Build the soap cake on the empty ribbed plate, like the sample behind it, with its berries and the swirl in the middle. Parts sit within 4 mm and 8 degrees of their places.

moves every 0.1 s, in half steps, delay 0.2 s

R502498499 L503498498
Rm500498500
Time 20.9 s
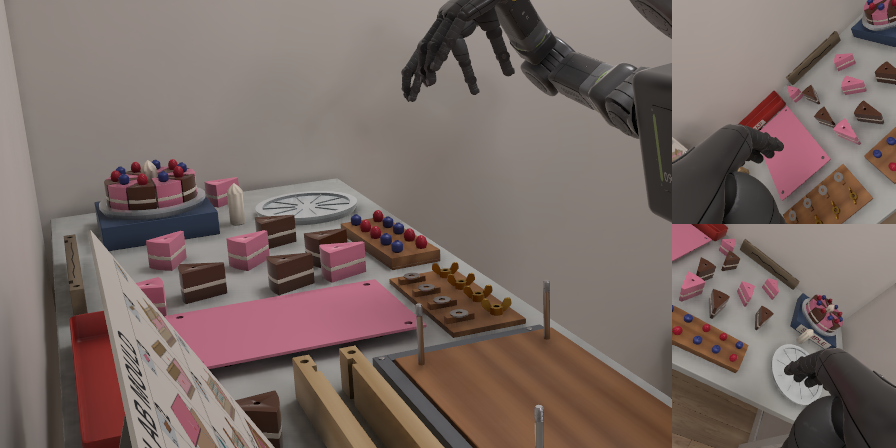C516 R547567672500600500401500483096t515488623i521606624m504606625r487607622l472604602e609565726 L545546576500600500599500517096t515512623i521394624m504394625r487393622l472396602e596519508

Ri498500500m500481499r500489501l500498501
Ri496500500m500456485r500458494l502476507
Ri495500500m502444462r502436467l506446496
Rm502458456r503448447l507438468
Ri498500500m502481468r502475456l504461454
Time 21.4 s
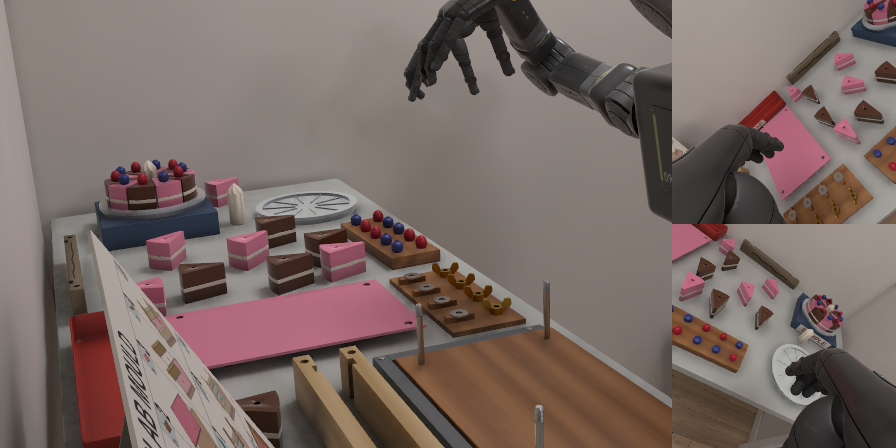C516 R547567672500600500401500483087t515488623i518605624m504574618r487579621l473590608e609565726 L545546576500600500599500517096t515512623i521394624m504394625r487393622l472396602e596519508

Rl502488462
Rm500498493
Rm500500495r500501495l501500494
Rr500500498l500500498 L504504495500498500500
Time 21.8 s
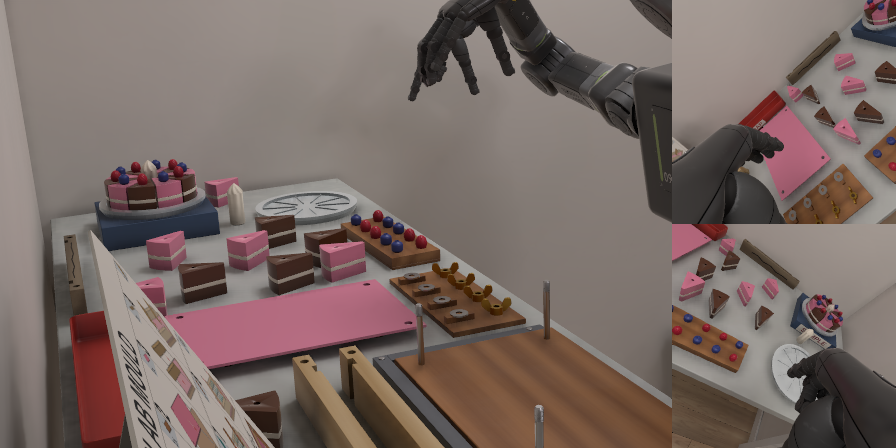C516 R547567672500600500401500483072t515488623i516605624m506544579r490539571l478539563e609565726 L545546576500600500599500517096t515512623i521394624m504394625r487393622l472396602e596519508

Rr500500498 L510512490500494500500
Rr500500498 L528534474500482500500
Rr500500498 L553560453500468500500
Rr500501499 L577580433500454500500
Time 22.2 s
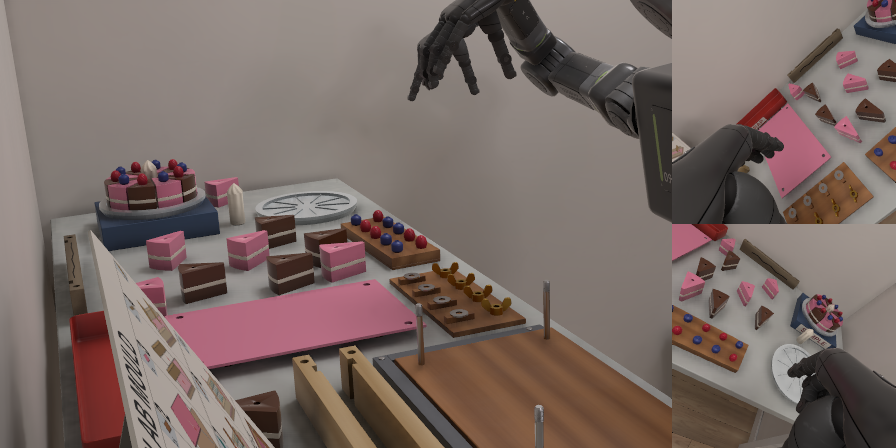C516 R547567672500600500401500483072t515488623i516605624m506544574r490539568l479539560e609565726 L546548575500600500598500520096t515512623i521394624m504394625r487393622l472396602e596519507

Rr500501499 L590588420500446500500e546490451
L589592422500446500500e553482461
L577592433500454500500e539488471
L554592455499468498500e510504483
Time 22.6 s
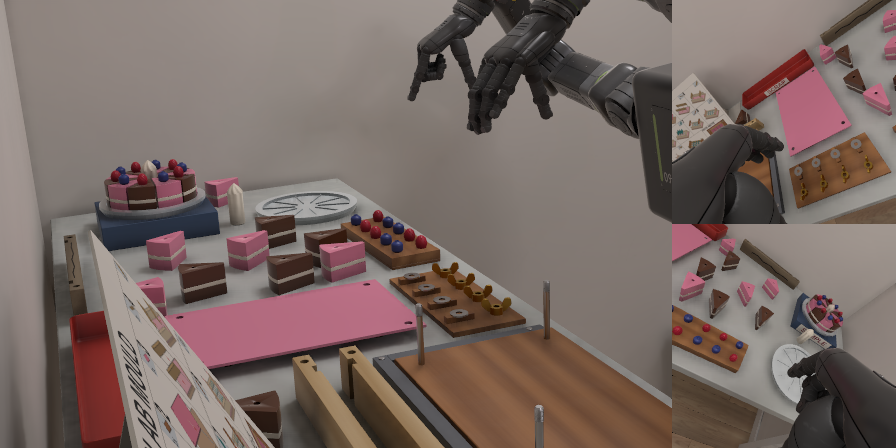C516 R547567672500600500401500483072t515488623i516605624m506544574r490540566l478539560e609565726 L560563563500600500588500548096t515512623i521394624m504394625r487393622l472396602e601520499

L528588474499482498500
L510574490
L502548496
L502524499
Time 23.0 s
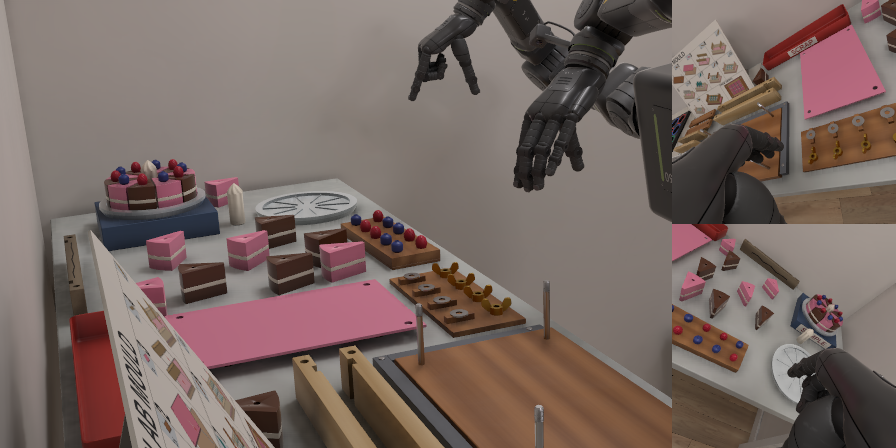C516 R547567672500600500401500483072t515488623i516605624m506544574r490540566l478539560e609565726 L569581555500600500577500564096t515512623i521394624m504394625r487393622l472396602e605520495

hold
hold
hold
hold
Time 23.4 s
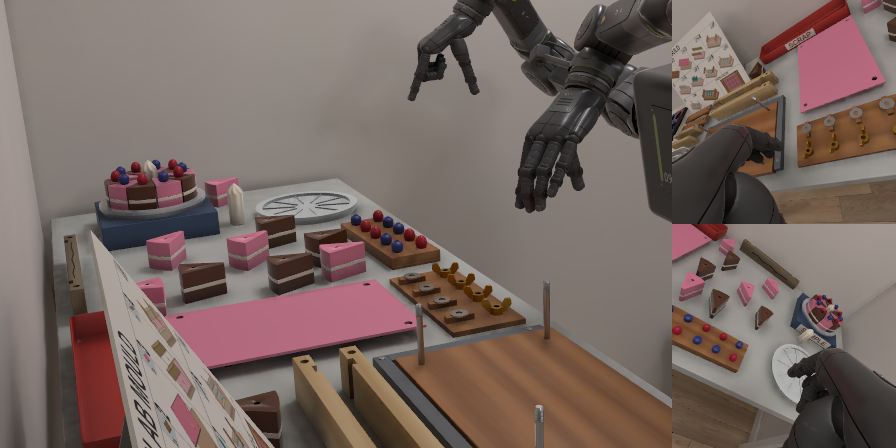C516 R547567672500600500401500483072t515488623i516605624m506544574r490540566l478539560e609565726 L569586555500600500577500564096t515512623i521394624m504394625r487393622l472396602e602522495

hold
L500498497
L502496496
hold
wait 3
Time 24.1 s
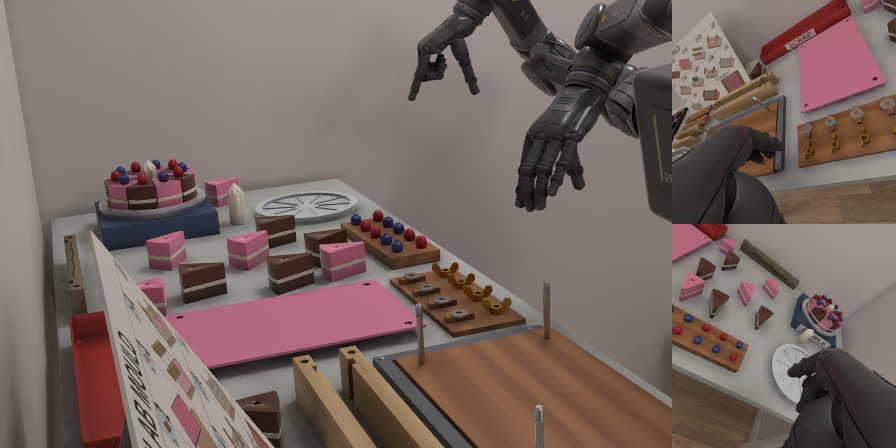C516 R547567672500600500401500483072t515488623i516605624m506544574r490540566l478539560e609565726 L570585555500600500577500564096t515512623i521394624m504394625r487393622l472396602e602522495

R501498494
R500498487497496500500
R501500477494492499500
R499500466492486499500
R500502453490482497500
R499502441488480497500
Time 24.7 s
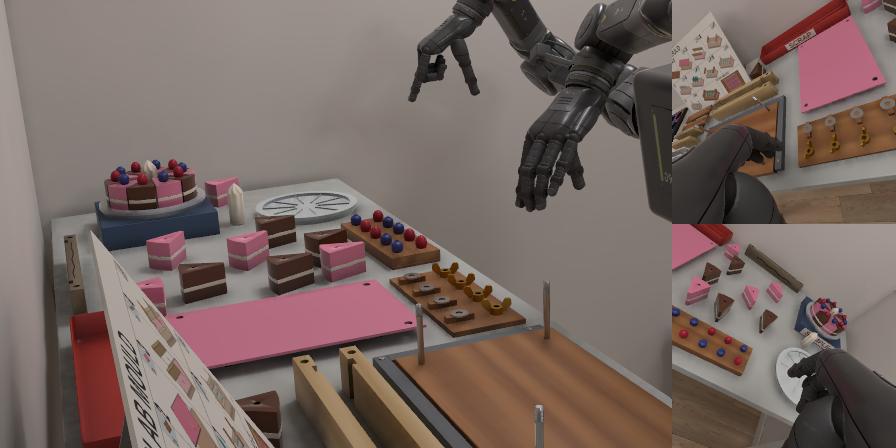C516 R547567670501600498402500480072t515488623i516605624m506544574r490540566l478539560e608565726 L570585555500600500577500564096t515512623i521394624m504394625r487393622l472396602e602522495

R502504432482476496500
R504504422478474494500
R507502412472470493500
R511498404468470491500
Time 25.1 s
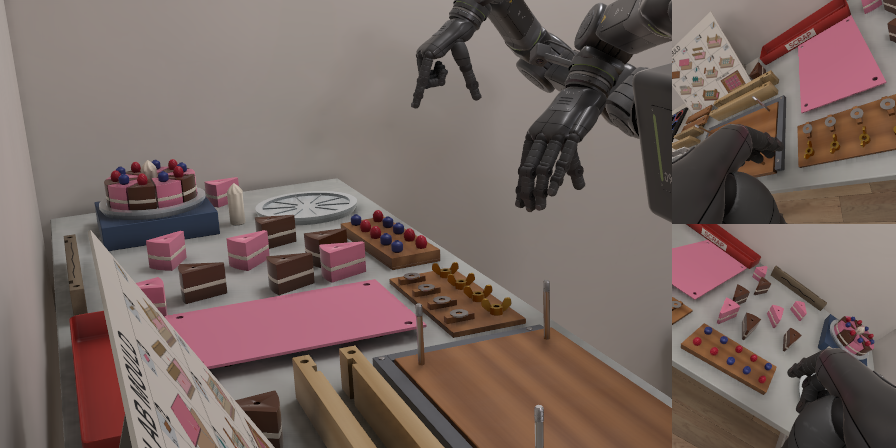C516 R547568658504599489406500466072t515488623i516605624m506544574r490540566l478539560e606563725 L569585555500600500577500564096t515512623i521394624m504394625r487393622l472396602e602522495

R517494395463470487500
R521490390459470485500
R525484387454470482500
R527476385449474478500
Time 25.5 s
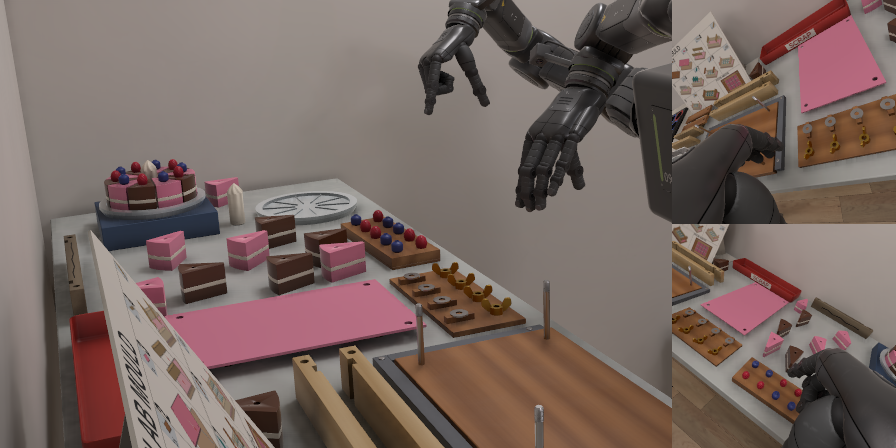C516 R549568639515594470414497448072t515488623i516605624m506544574r490540566l478539560e602561723 L569585555500600500577500564096t515512623i521394624m504394625r487393622l472396602e602522495

R525466387444478474500
R521458390440484470500e464494482
R514448395435490463500e462494479
R503434406431500451500
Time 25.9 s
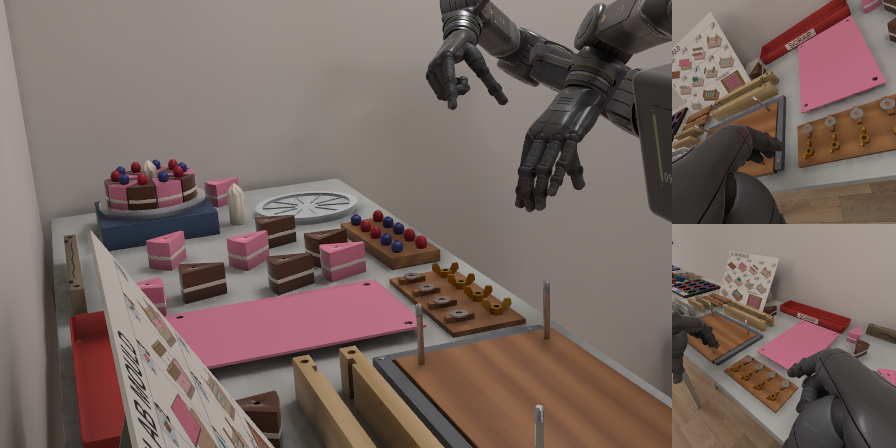C516 R555562617535576446423490436072t515488623i516605624m506544574r490540566l478539560e595559720 L569585555500600500577500564096t515512623i521394624m504394625r487393622l472396602e602522495

R488420424431510434500
R471404451431518414500
R456396481435522399500e488510494
R443390507436520383500e496506498
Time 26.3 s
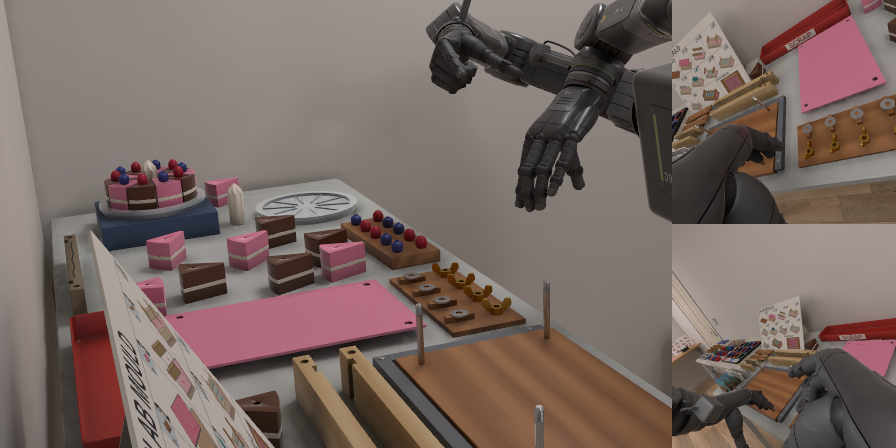C516 R555548599554531421419491442072t515488623i516605624m506544574r490540566l478539560e588559716 L569585555500600500577500564096t515512623i521394624m504394625r487393622l472396602e602521495

R430392527437516375500
R417398542434510367500
R404412551432506364500
R394428556429502364500
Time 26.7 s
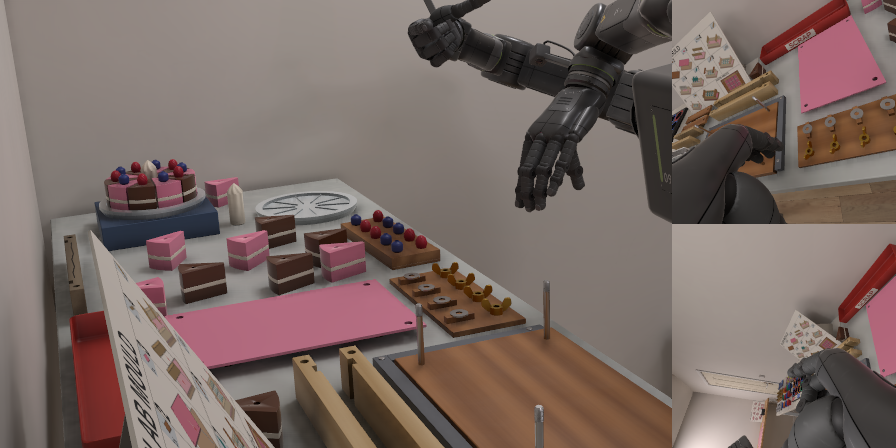C516 R543525601537457418422533447072t515488623i516605624m506544574r490540566l478539560e586561715 L569585555500600500577500564096t515512623i521394624m504394625r487393622l472396602e602522495

R389448555427498365500
R391466548426496370500
R395484540427494375500
R404496529429494381500
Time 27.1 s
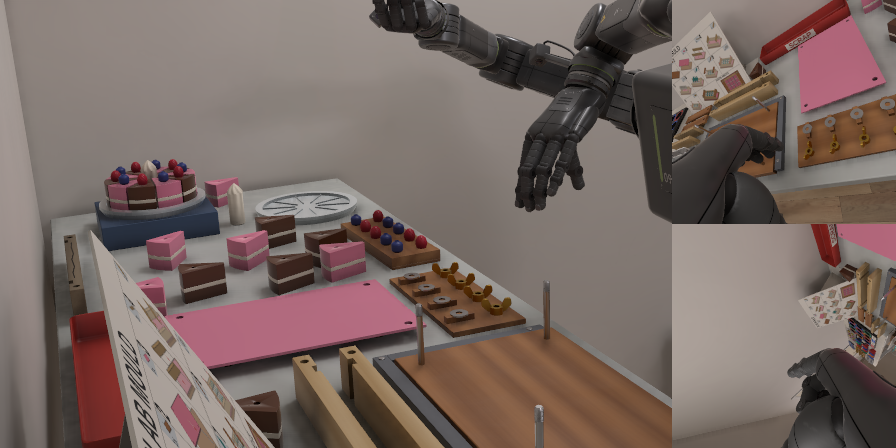C516 R519511613475418449466557425072t515488623i516605624m506544574r490540566l478539560e585561715 L569585555500600500577500564096t515512623i521394624m504394625r487393622l472396602e602522495

R414502514431496390500e470480473
R423506500434500397500e463474463
R432504488436502403500e459468455
R443504477439504411500e457466449
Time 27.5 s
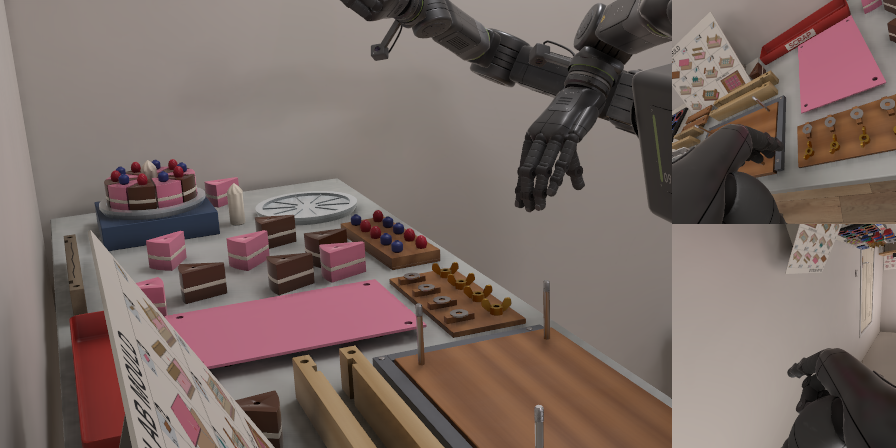C516 R498512619419445481504527404072t515488623i516605624m506544574r490540566l478539560e580558711 L569585555500600500577500564096t515512623i521394624m504394625r487393622l472396602e602522495

R453504467439508418500e458462444
R463506463442512421500e464462445
R471512461443514423500e466460441
R479522458446516423500e469466441
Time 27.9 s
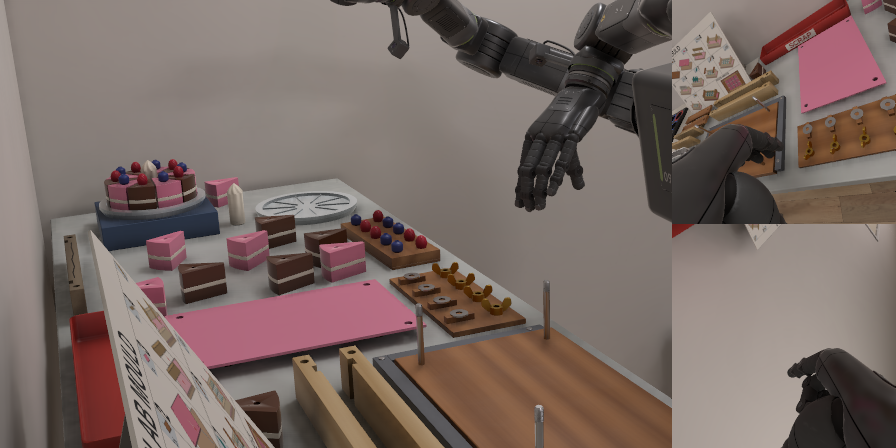C516 R486515615400496497503483401072t515488623i516605624m506544574r490540566l478539560e572551701 L569585555500600500577500564096t515512623i521394624m504394625r487393622l472396602e602521495

R486532458450520425500e473470443
R493550458453524423500e473472440
R500562460458528424500e474480442 L502498499
R509570461464532425500e477480442
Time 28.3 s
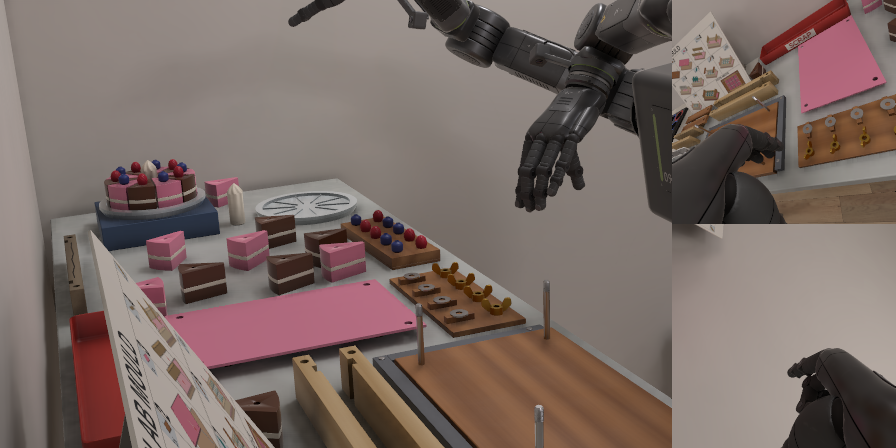C516 R482523608411546501476455414072t515488623i516605624m506544574r490540566l478539560e566544690 L569585555500600500577500564096t515512623i521394624m504394625r487393622l472396602e602521495

R515574464471534427500e478486444
R522572469476534431500e482484446
R527566473481532437500
R529558476484532445500
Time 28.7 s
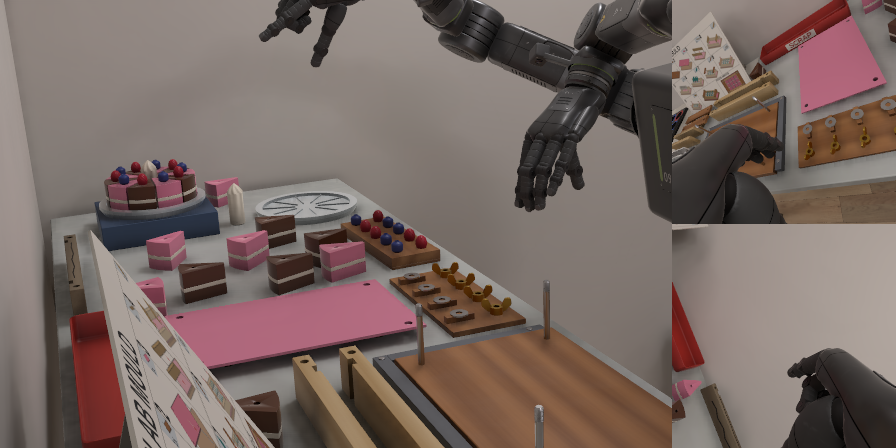C516 R484538601444583501438459433072t515488623i516605624m506544574r490540566l478539560e562541679 L569585555500600500577500564096t515512623i521394624m504394625r487393622l472396602e602521495

R533546478490530453500
R533540481492528459500
R531532485494524465500
R526526488496520471500
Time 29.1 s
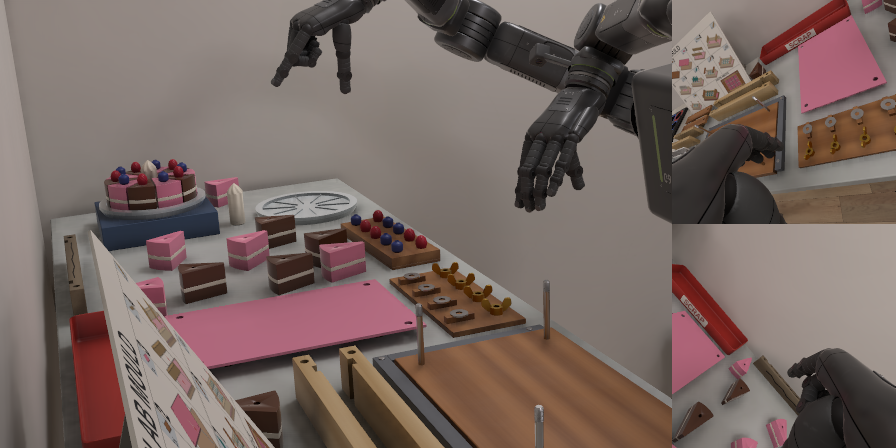C516 R491550596478597501414481452072t515488623i516605624m506544574r490540566l478539560e559539671 L569585555500600500577500564096t515512623i521394624m504394625r487393622l472396602e602522495

R523520491498516477500
R517512492500512483500
R512508496502508489500
R508502497501504494500
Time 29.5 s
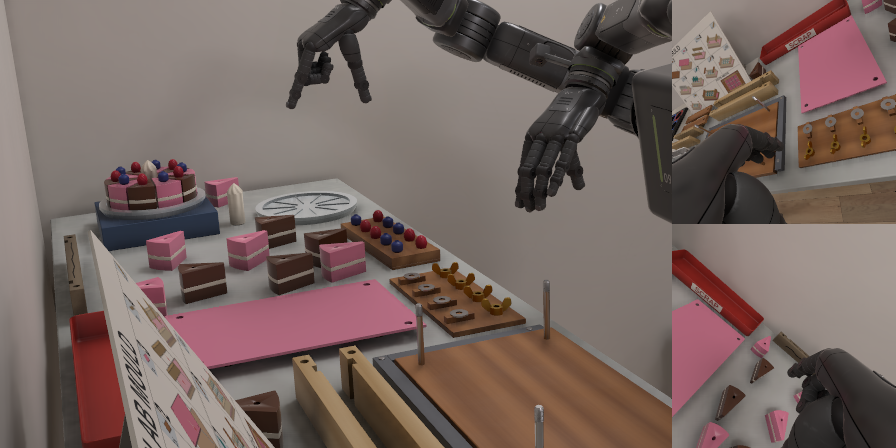C516 R496555594496600500407496464072t515488623i516605624m506544574r490540566l478539560e558539666 L569585555500600500577500564096t515512623i521394624m504394625r487393622l472396602e602522495

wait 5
R503496500
hold
hold
R506510501t500505501i500496501
R506526501t500510501i499490501
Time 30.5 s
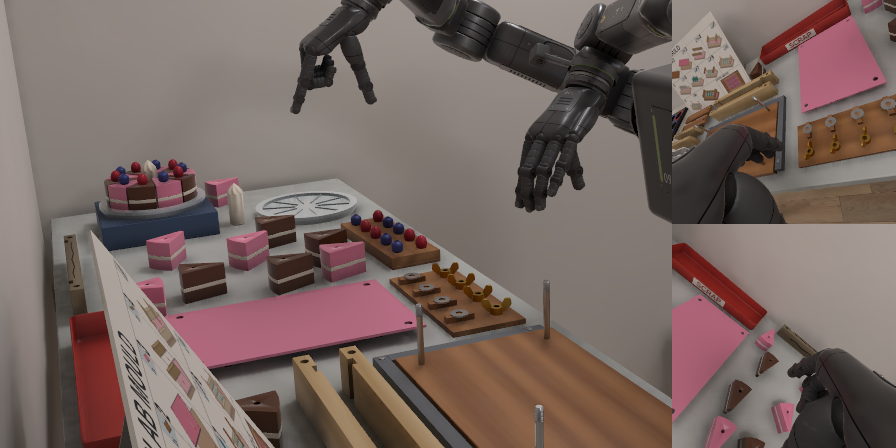C516 R497556593500600500406500467072t515488623i516605624m506544574r490540566l478539560e558538664 L569585555500600500577500564096t515512623i521394624m504394625r487393622l472396602e602522495

R504558502t500508501e494524522
R503582500t500506500i500493500e491534524
R503600500t500505500i500495500e490546530
R503606500t500512501i501488501m500500499r500500499l501500499e487550527
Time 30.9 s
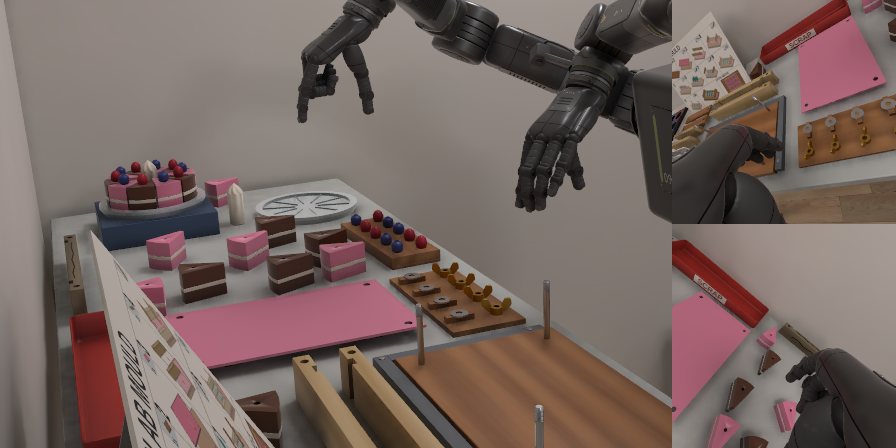C516 R498561594500600500406500467059t515496624i515596625m506544574r490540566l478539560e557541666 L569585555500600500577500564096t515512623i521394624m504394625r487393622l472396602e602521495

R503608500t500503500i500498500m501500500r500499500l501500500e489550523
R503604500r500500501e493544520
R503606500m500500501r500500501
R503598500
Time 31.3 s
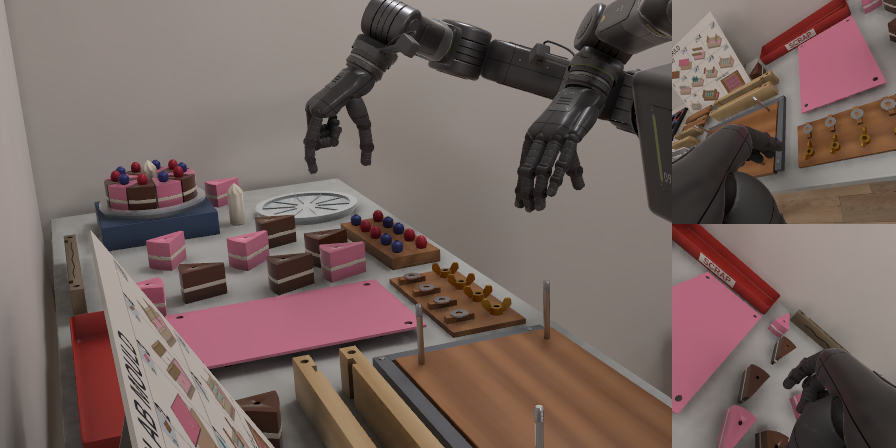C516 R498581594500600500406500467046t515505625i515587626m506544574r490540566l479539559e555549671 L569585555500600500577500564096t515512623i521394624m504394625r487393622l472396602e602521495

R503578500
R500548500
R502520499
hold
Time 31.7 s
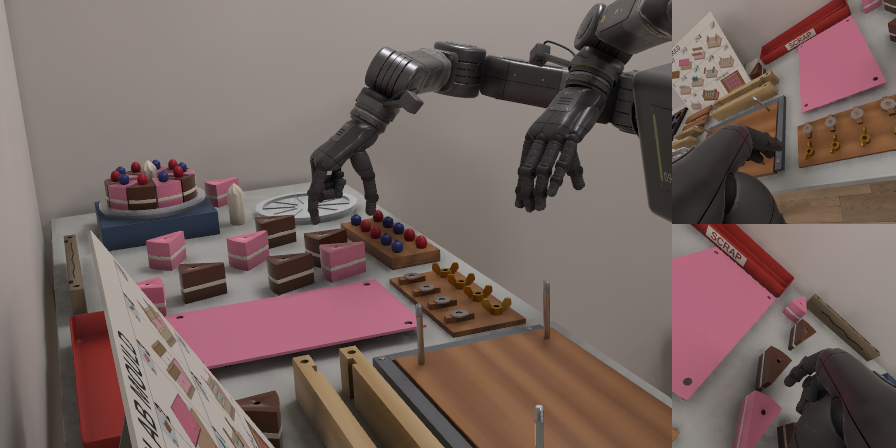C516 R498600594500600500406500467051t515502624i515591625m506544575r490540566l479539560e554558674 L569585555500600500577500564096t515512623i521394624m504394625r487393622l472396602e602521495

hold
hold
R500510500
R500524500
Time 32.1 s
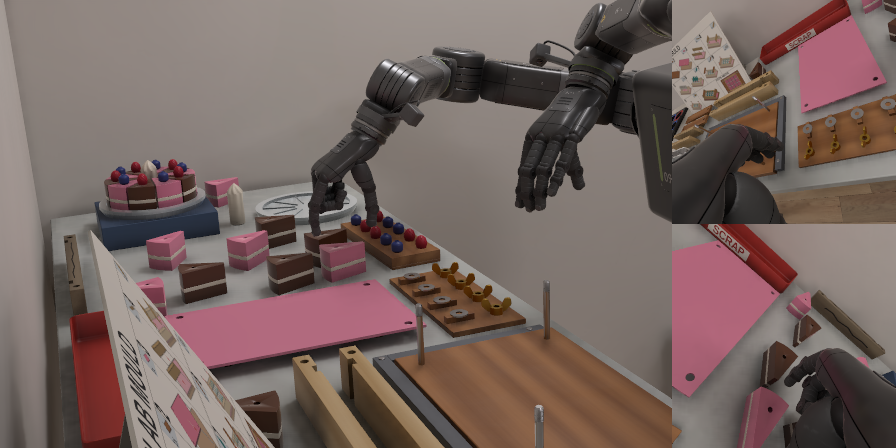C516 R498603594500600500406500467051t515502624i515591625m506544575r490540566l479539560e554559674 L569585555500600500577500564096t515512623i521394624m504394625r487393622l472396602e602521495

R500536500
R503538500
R503532500
R503524500e500508503
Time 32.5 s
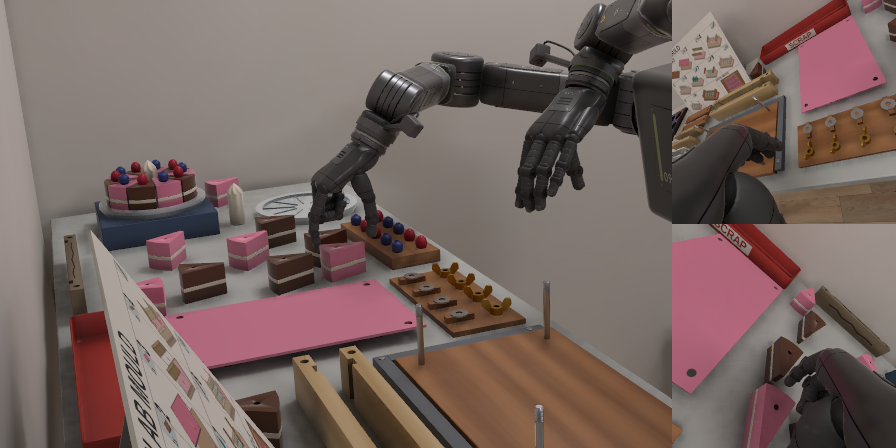C516 R498608594500600500406500467051t515502624i515591625m506544575r490540566l479539560e553562674 L569585555500600500577500564096t515512623i521394624m504394625r487393622l472396602e602521495

hold
R502502499
R502498499
Rt500503500i500495500
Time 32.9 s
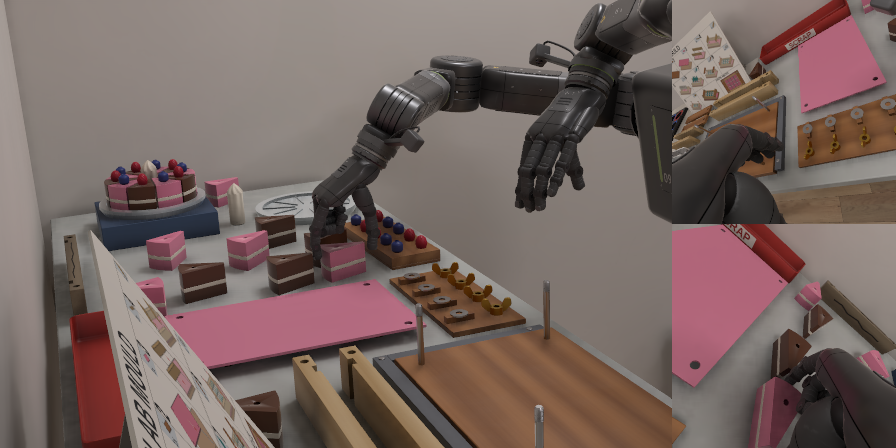C516 R498612594500600500406500467051t515502624i515591625m506544575r490540566l479539560e553564675 L569585555500600500577500564096t515512623i521394624m504394625r487393622l472396602e602522495

Rt500506500i500493500
Ri500493500
Rt500505500i500494500
Rt500503500i500496500m500500499r500500499
Rt500508500i500492500m500500498r500500498l500500498
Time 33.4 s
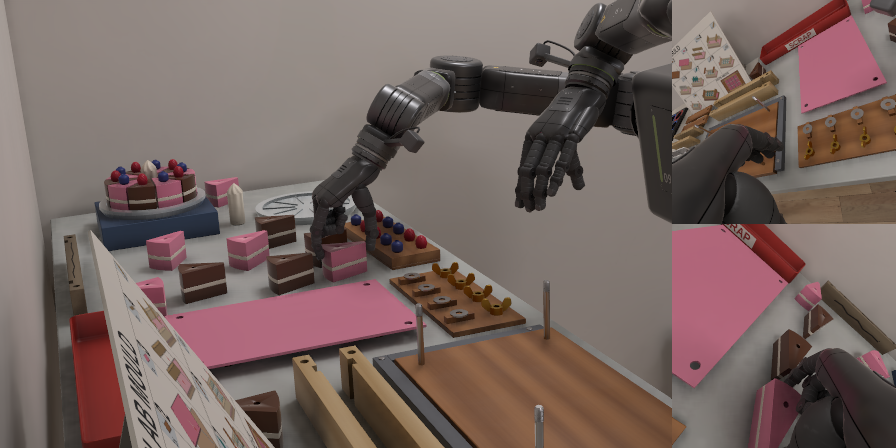C516 R498612594500600500406500467044t515506624i515586625m506544575r490540566l479539560e553564675 L569585555500600500577500564096t515512623i521394624m504394625r487393622l472396602e602522495

Rt500512500i501488500m500500497r500500497l500500497
Rt500513500i501488500m500500497r500500497
Rt500514500i501487500m500500497r500500497l501500497
Rm500500497r500500497
Rm500500497r500500497l501501498
Rm500500497r500500497l500500498
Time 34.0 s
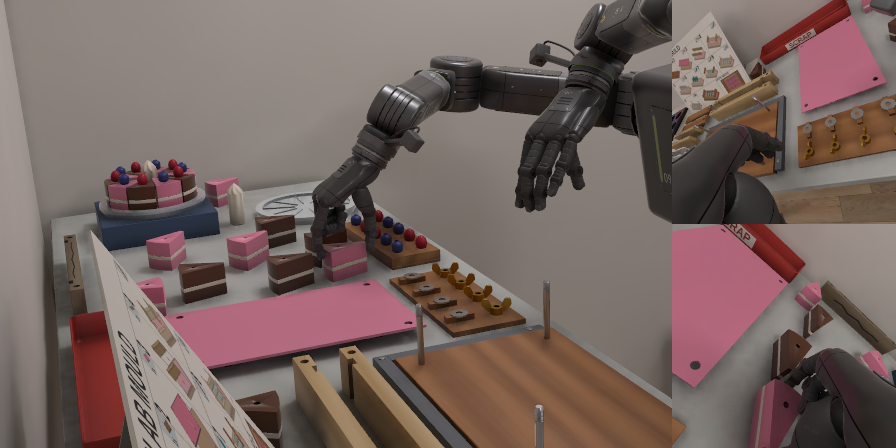C516 R498612594500600500406500467043t515506624i515585625m506544571r490540563l479539557e553564675 L569585555500600500577500564096t515512623i521394624m504394625r487393622l472396602e602522495

hold
Rm500500497r500501497l500500498
R503492500
R503480500t502513499m500500497l500501498
R501456504500504500500
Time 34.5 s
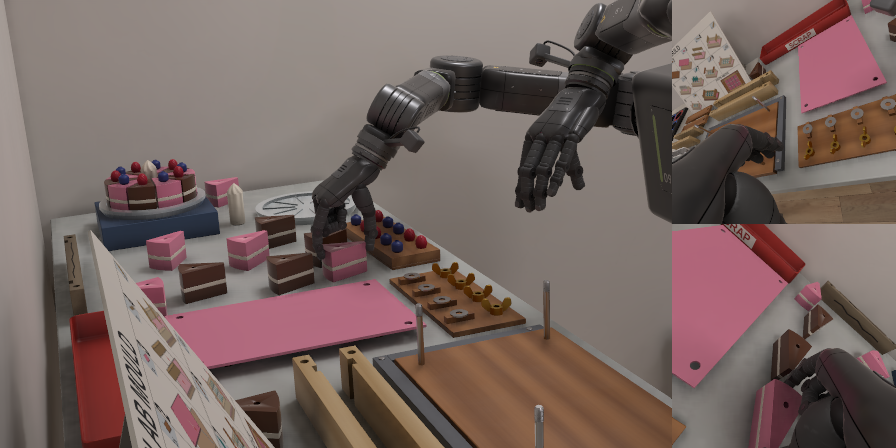C516 R498612594500600500406500467043t514507624i515585625m506544567r490540559l479539554e553564675 L569585555500600500577500564096t515512623i521394624m504394625r487393622l472396602e602522495

R499426516500508500500m500501498r500501499l500501499
R497414542498522501500
R491420579500540503500e522460533
R486448612500556503500t500513500r499501499l500501499e529470549
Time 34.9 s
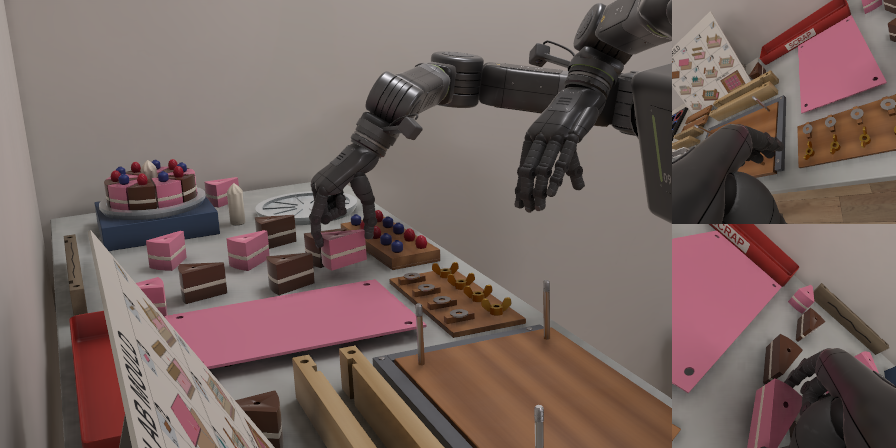C516 R497606595500600500405500469043t516507624i515585626m506544564r490541557l478540552e554561675 L569585555500600500577500564096t515512623i521394624m504394625r487393622l472396602e602522495

R482472633500566503500e530484555
R482490643501570504500e528494551
R480496644502572503500e525498544
R480498644504572505500e523500538
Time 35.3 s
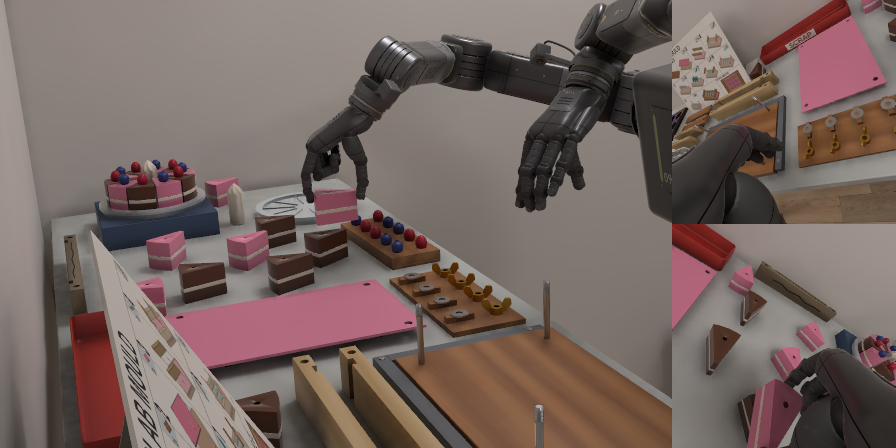C516 R495595613498600499400498501043t516507624i515585626m506545563r490542556l478541551e558555683 L569585555500600500577500564096t515512623i521394624m504394625r487393622l472396602e602521495

R480498644502574503500e521500532
R480498641504572505500
R480498641505572504500
R480500641504572502500
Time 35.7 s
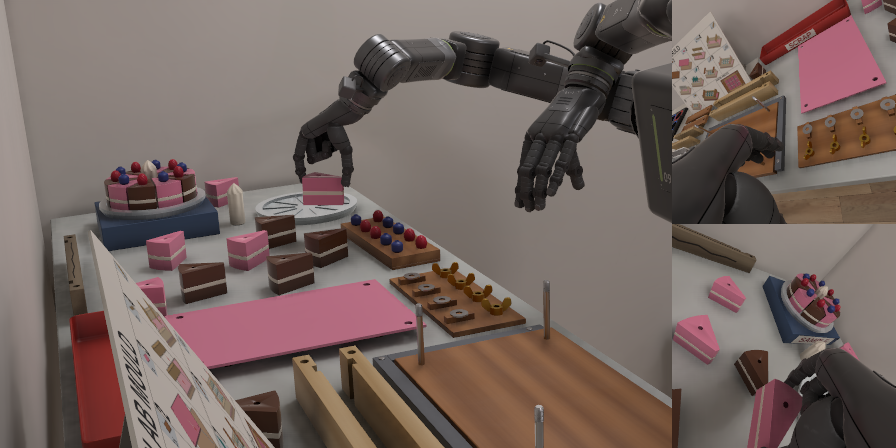C516 R490595641496600501412496547043t516507624i515585626m506545563r490542556l478542551e563555692 L569585555500600500577500564096t515512623i521394624m504394625r487393622l472396602e602521495

R480496641504572502500e498502501
R479496643504572502500e495500494
R480494641507572502500e486498481
R480492637507570502500
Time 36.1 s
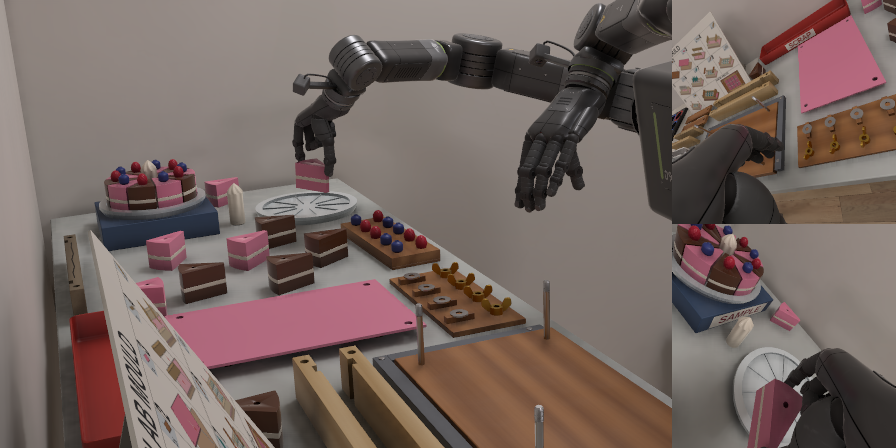C516 R486595669496600505444493582043t515507624i515585626m506545563r490542556l478542551e565556694 L569585555500600500577500564096t515512623i521394624m504394625r487393622l472396602e602521495

R482496628506566501500
R485498601504552502500
R492496563504532502500
R496496528503516500500
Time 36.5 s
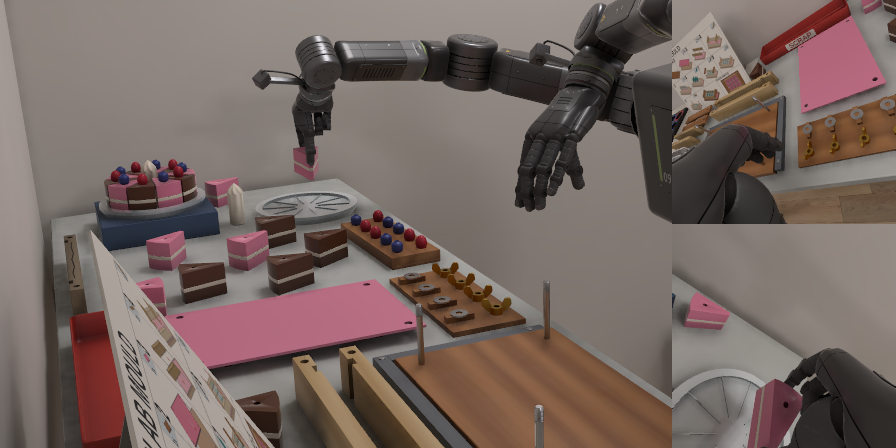C516 R482595696499600509487491599043t515507624i515585626m506545563r490542556l478542551e562557690 L569585555500600500577500564096t515512623i521394624m504394625r487393622l472396602e602521495

R499496508
hold
hold
R503496498
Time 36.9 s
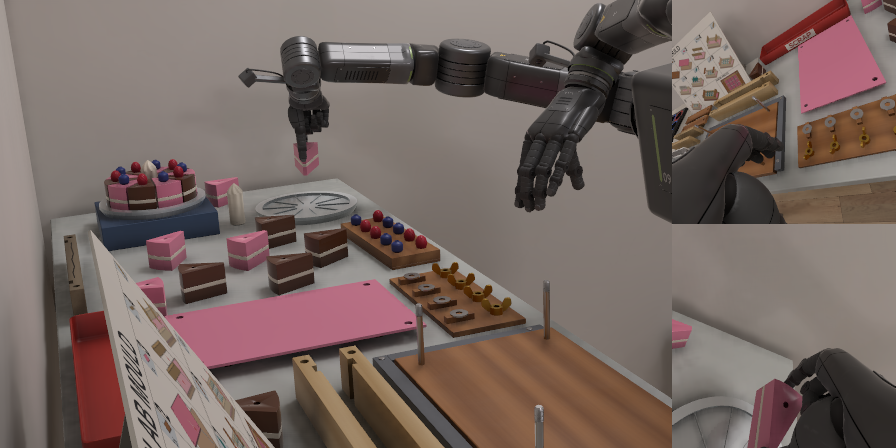C516 R480595705500599511503489599043t515507624i515585626m506545563r490542556l478542551e558558684 L569585555500600500577500564096t515512623i521394624m504394625r487393622l472396602e602521495

hold
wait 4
R502494496
hold
hold
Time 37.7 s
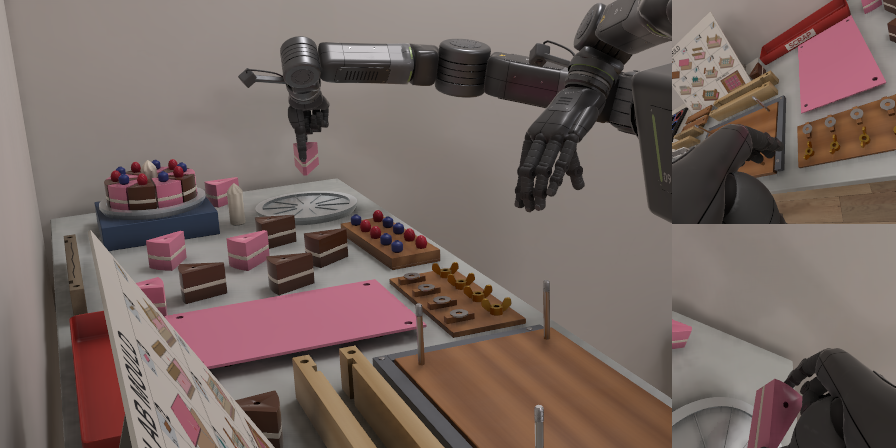C516 R480595705500599511502489599043t515507624i515585626m506545563r490542556l478542551e558558684 L569585555500600500577500564096t515512623i521394624m504394625r487393622l472396602e602521495

R503496498
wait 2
R502502499501498502500
R500510500500496500500
R500522500
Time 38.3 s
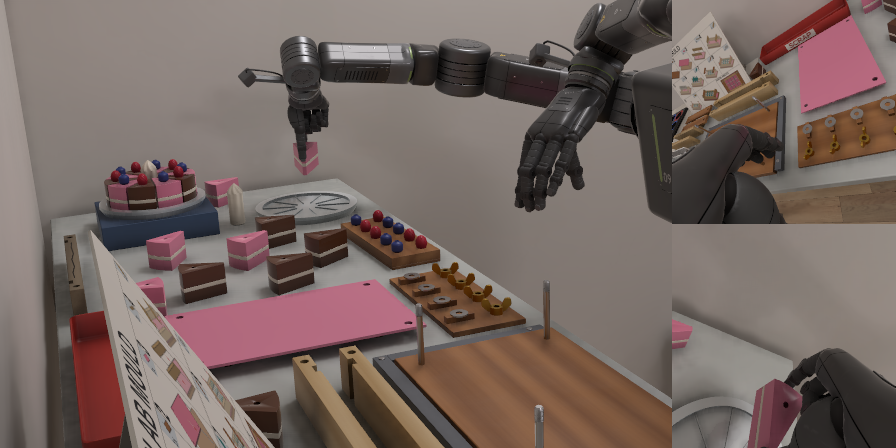C516 R480594705500599511502489599043t515507624i515585626m506545563r490542556l478542551e558558684 L569585555500600500577500564096t515512623i521394624m504394625r487393622l472396602e602521495

R502532499
R503542498
R503542498t499513500r500501500
R503536498
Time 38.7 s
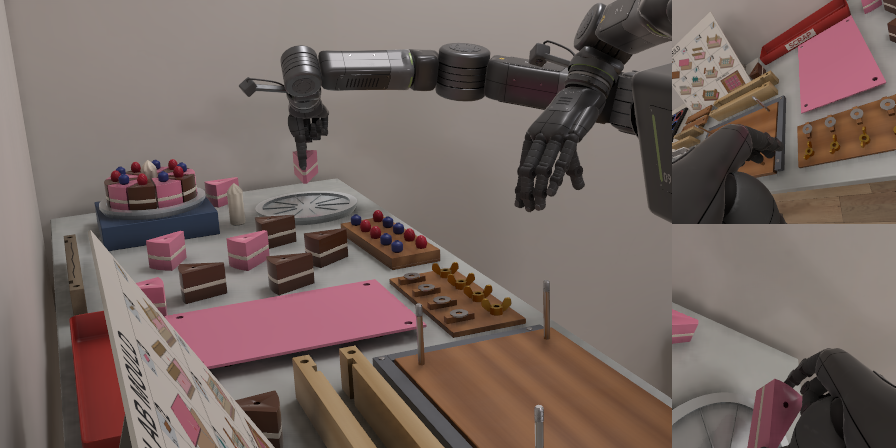C516 R480600705500599511500489599043t515507624i515585626m506545563r490542556l478542551e558560685 L569585555500600500577500564096t515512623i521394624m504394625r487393622l472396602e602521495

R503528498
R503518498
R502512496e498500497
R501504492
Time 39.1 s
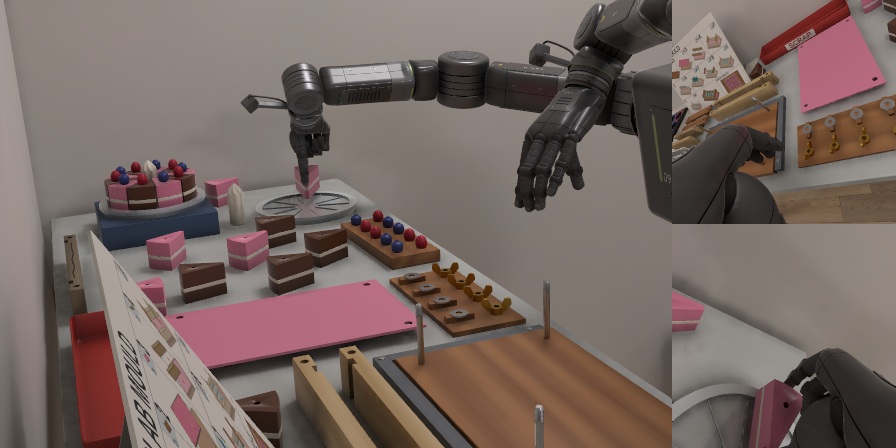C516 R480607705500599511501489599043t514507625i515585626m506545563r490543556l478542551e559563687 L569585555500600500577500564096t515512623i521394624m504394625r487393622l472396602e602521495

R502498489498500501500
R502498493493500500500
R503500500487500500500
R505502506484500499500t502513499
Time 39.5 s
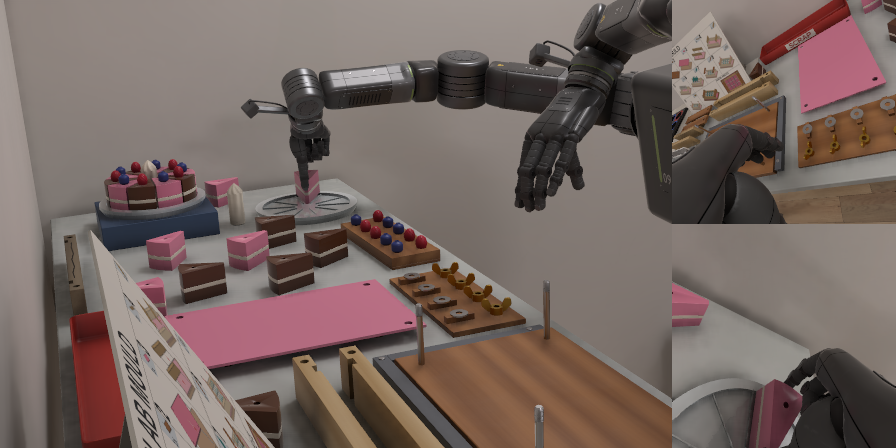C516 R480609704500599510501490599043t514507625i515585626m506545563r490543556l478542551e558563687 L569585555500600500577500564096t515512623i521394624m504394625r487393622l472396602e602522495

R503502508486500501500
hold
hold
hold
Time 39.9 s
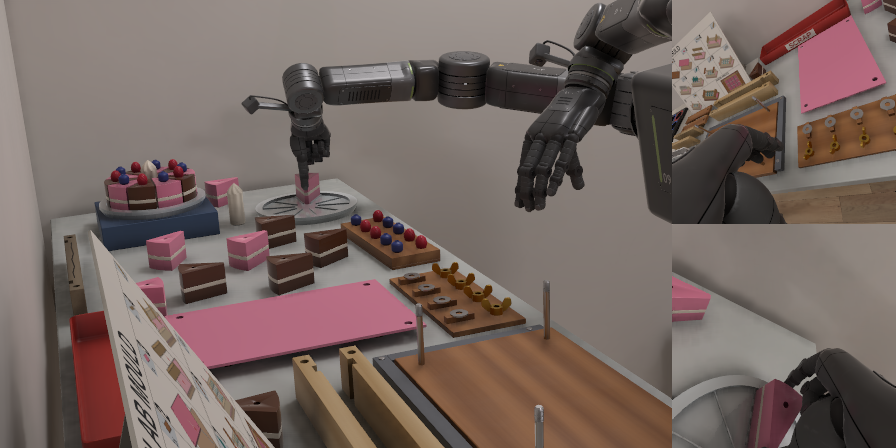C516 R480610705500600501501499600043t515507624i515585626m506545563r490543556l478542551e559564688 L569585555500600500577500564096t515512623i521394624m504394625r487393622l472396602e602522495

Rt500510500i501490499
Rt500503500i500497500
Rt500499500i500501500
Rt500499500i500501500
Rt500498500i500502500
Rt500498500i500502500
Rt500496500i500505500m500500502r500499501l500499501
